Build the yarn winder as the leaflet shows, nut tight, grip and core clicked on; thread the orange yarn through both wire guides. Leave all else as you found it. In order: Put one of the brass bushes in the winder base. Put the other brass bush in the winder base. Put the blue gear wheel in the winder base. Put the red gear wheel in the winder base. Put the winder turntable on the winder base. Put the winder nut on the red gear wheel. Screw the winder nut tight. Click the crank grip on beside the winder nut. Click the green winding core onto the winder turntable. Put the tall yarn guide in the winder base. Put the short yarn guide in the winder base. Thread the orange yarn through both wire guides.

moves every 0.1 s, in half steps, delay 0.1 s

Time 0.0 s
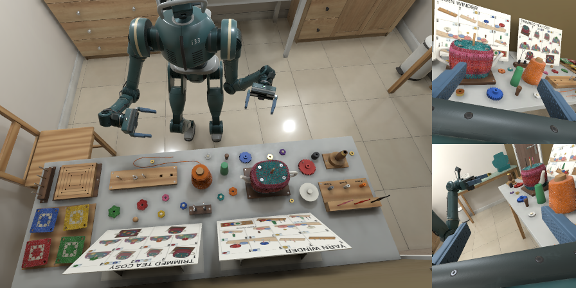C564 R424720385599507492491514401110e372753454 L543715398473507404404498527110e518768480

hold
R500496500 L500496500
R500486500e500486500 L500486500e500486500
R500472500e500470500 L500470500e498470502
R500458500e500458500 L500458500e500458500
R500450500e498456498 L500450500e506458496
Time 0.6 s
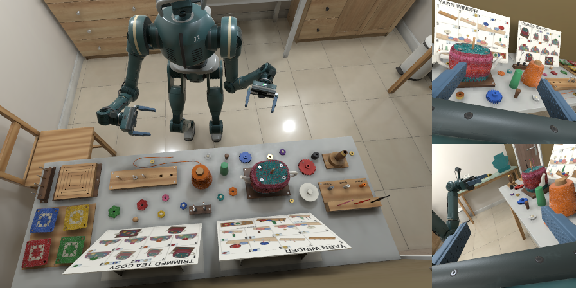C564 R424714385599507492491514401110e372748454 L543709398473507404404498527110e518762479

R500450500e498456496 L500450500e506458494
R500458500e500460500 L500458500e502460498
R500462500e500462500 L500462500e500460502
R500458500e500460500 L500458500e502460500
R500458500e500460500 L500458500e500460500
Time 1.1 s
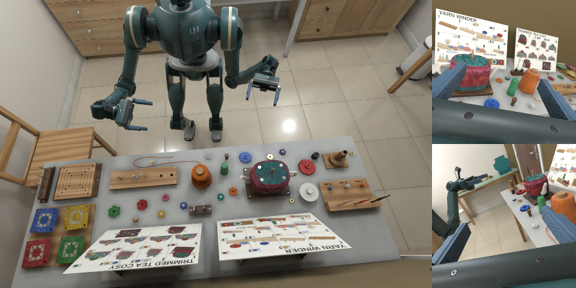C564 R424702385599507492491514401110e372736454 L543696398473507404404498527110e520751479

R500462500e500460502 L500462500e496460502
R500460500e500460502 L500460500e498458502
R500460500e500458500 L500460500e498458500
R500462500e500460500 L500462500e498460500
R500468500e502462504 L500468500e492460504
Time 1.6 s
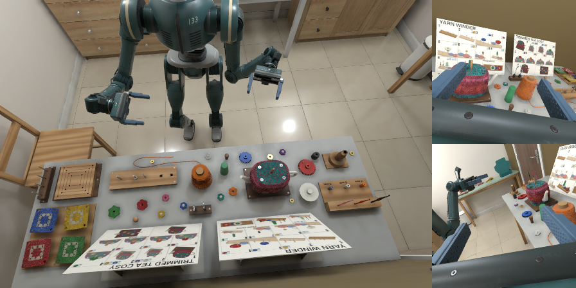C564 R424691385599507492491514401110e372725454 L543686398473507404404498527110e519740479

R500480500e502472506 L500480500e488468508
hold
hold
hold
hold
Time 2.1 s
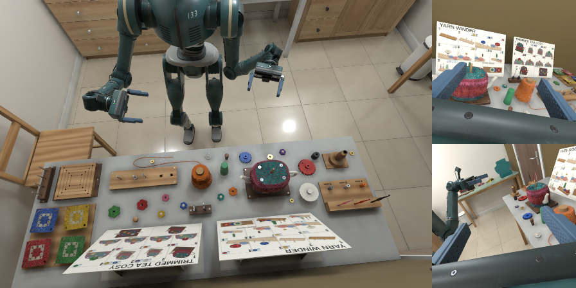C564 R424688385599507492491514401110e372721454 L543683398473507404404498527110e518736480

hold
R500498500 L500498500
R500496498498500498500
R500488498496502496500
R500478496494504492500e494498504
R500470494490506488500e488498504
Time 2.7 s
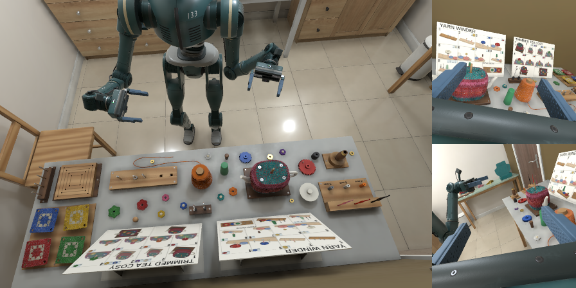C564 R424686384599503490490512401110e372721454 L543683398473507404404498527110e518736480

R500462492486508484500e490498506
R498454490484510482500e490498506
R494446488482512478500e488496506
R490438486482516474500e486498508
R486430486482518472500e484498510
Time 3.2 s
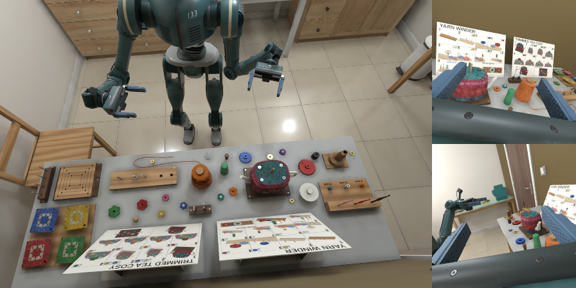C564 R423672381597482481480499402110e369720456 L543683398473507404404498527110e518736480

R482428486482520470500e482496510
R476426486482524468500e480496512
R468426484484526468500e480496512
R462426482488528466500e480494512
R456432478492532466500e480492512
